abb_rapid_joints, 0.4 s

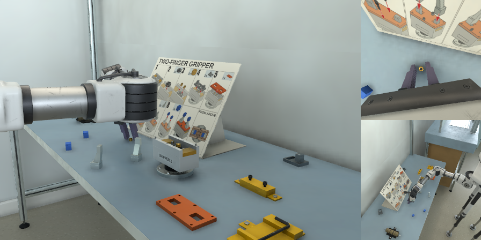R joints -1 88 -89 90 72 -76 49, 689 457 818, 27 26 -93, 69 -73 -1, 24. Torso joints 553. Base. Camera 433 -623 1141, 36 90 -24, 93 -37 0
MoveAbsJ [-0.5,87.8,-89.1,90.3,71.6,-76.0,49.2], vmax, fine, tool0;
g_MoveTo 24.4;
Set_torso [553.4];
Set_base [0.0,0.0,0.0];

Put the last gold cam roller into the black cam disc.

MoveAbsJ [-0.5,88.3,-89.9,90.4,71.9,-75.2,49.5], vmax, fine, tool0;
g_MoveTo 0.4;
